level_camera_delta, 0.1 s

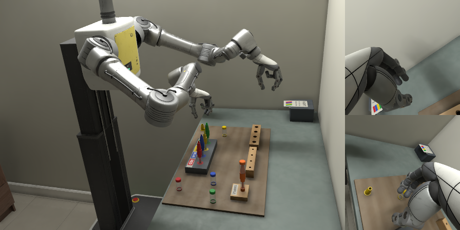R 71 652 1401, 0 100 0, 89 0 45, 42, tips 14 22 134, 26 80 136, 6 80 135, -11 44 71. L 370 535 1366, 0 100 0, -96 0 28, 28, tips 15 -29 134, 26 -72 136, 7 -73 135, -11 -44 71. Camera 793, -4 42 91, 100 10 0

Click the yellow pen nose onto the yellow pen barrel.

R502525546500494500501t499500500i500500500m500501500r500500500 L500500500500500500501t500500500i500500500m500501499r500500500
